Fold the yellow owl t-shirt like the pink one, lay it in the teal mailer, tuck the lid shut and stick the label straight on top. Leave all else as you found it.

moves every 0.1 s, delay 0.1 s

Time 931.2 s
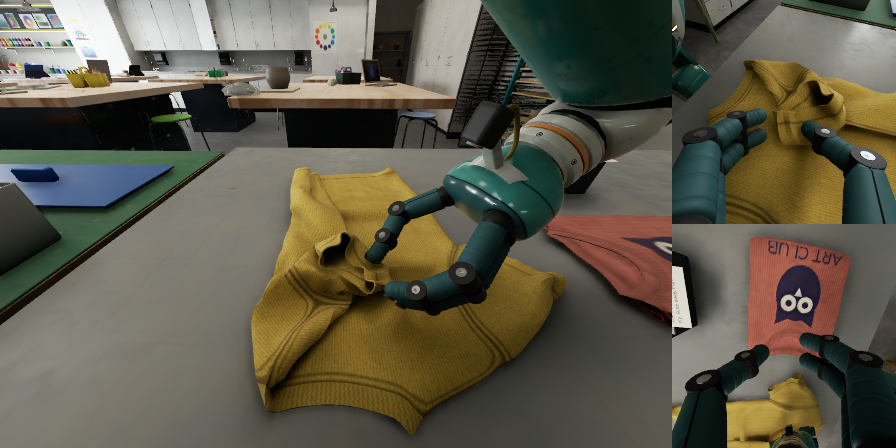C535 R595512306501600492516492402030t500476646i512524647m488523646e633449247 L514539288425562477471500596034t500526645i512475646m488475646e495470277 E500535

L503479502502501491500
L499478503502502489500
L495480503503503487500
L492482503503504486500
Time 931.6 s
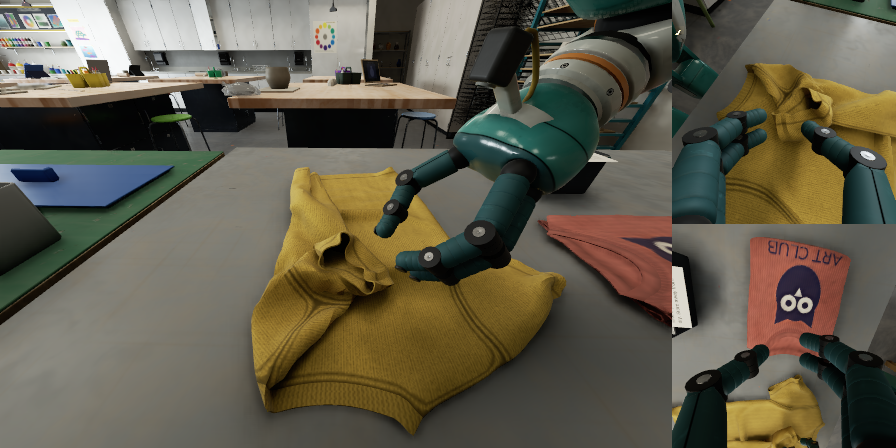C535 R595512306501600492516492402030t500476646i512524647m488523646e633449247 L515531289433572481472500596034t500526645i512475646m488475646e489457283 E500535

L490483503503504486500
L488485504503504486500
L487487505503504486500
L487490504502504486500
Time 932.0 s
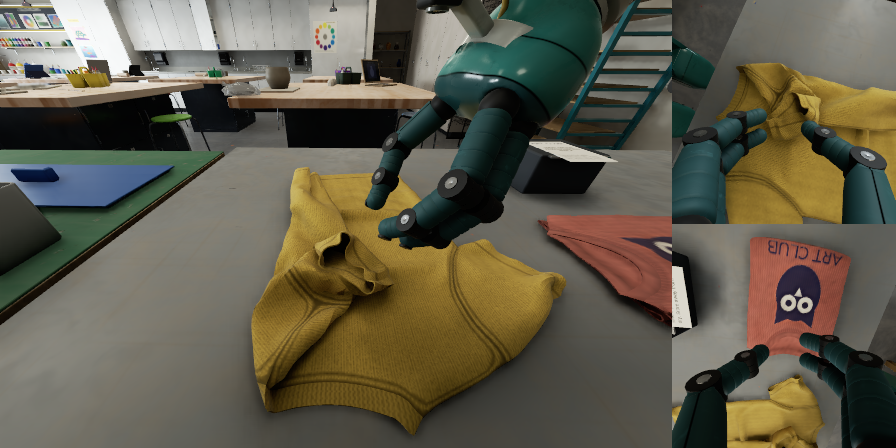C535 R595512306501600492516492402030t500476646i512524647m488523646e633449247 L512523290449585489479500598034t500526645i512475646m488475646e475443289 E500535

L487491504502505486500
L486493504502505486500
L486495504501506486500
L485496505500506486500
